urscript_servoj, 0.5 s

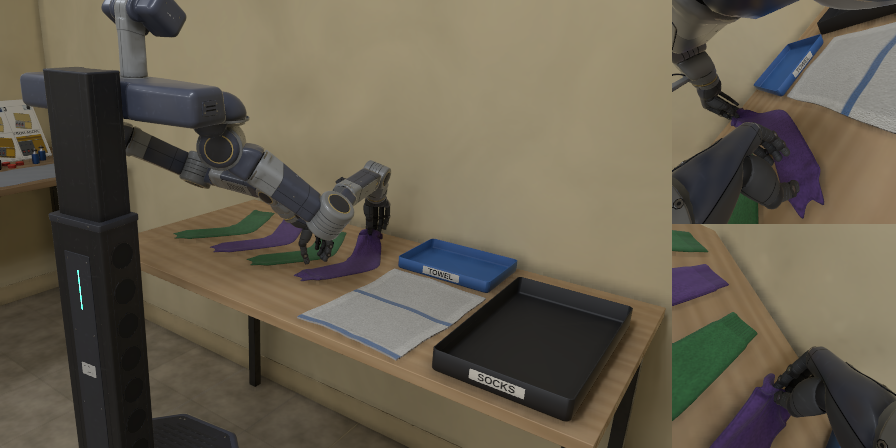R joints 59 59 -69 67 68 -59 -24, 598 -367 62, 2 1 -100, 94 35 2, 0, tips 15 40 125, 22 52 126, 3 51 125, -12 47 122, -28 49 109. L joints -43 64 -74 59 24 -74 71, 319 -333 56, 2 -2 -100, -83 55 -2, 37, tips 15 -21 125, 21 -73 126, 4 -73 125, -13 -72 122, -28 -72 109. Torso joints 570. Base. Camera -1000 -1082 661, 84 44 -32, 47 -88 3
servoj([1.0359, 1.0315, -1.1992, 1.1731, 1.1837, -1.0375, -0.4168]) # right
rq_move(255) # right
set_thumb([0.015, 0.040, 0.125]) # right
set_index([0.022, 0.052, 0.126]) # right
set_middle([0.003, 0.051, 0.125]) # right
set_ring([-0.012, 0.047, 0.122]) # right
set_little([-0.028, 0.049, 0.109]) # right
servoj([-0.7472, 1.1220, -1.3001, 1.0347, 0.4257, -1.2888, 1.2345]) # left
rq_move(158) # left
set_thumb([0.015, -0.021, 0.125]) # left
set_index([0.021, -0.073, 0.126]) # left
set_middle([0.004, -0.073, 0.125]) # left
set_ring([-0.013, -0.072, 0.122]) # left
set_little([-0.028, -0.072, 0.109]) # left
set_torso([0.570])
set_base([0.000, 0.000, 0.0000])

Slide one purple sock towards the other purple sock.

set_thumb([0.017, 0.060, 0.117]) # right
set_index([0.020, 0.040, 0.122]) # right
set_middle([0.004, 0.047, 0.123]) # right
set_ring([-0.013, 0.046, 0.122]) # right
servoj([-0.7505, 1.0993, -1.3145, 1.0361, 0.3936, -1.2770, 1.2586]) # left
rq_move(156) # left
set_index([0.021, -0.073, 0.125]) # left
set_middle([0.004, -0.074, 0.125]) # left
set_ring([-0.012, -0.074, 0.122]) # left
set_little([-0.028, -0.076, 0.109]) # left
set_base([0.000, 0.000, -0.0001])
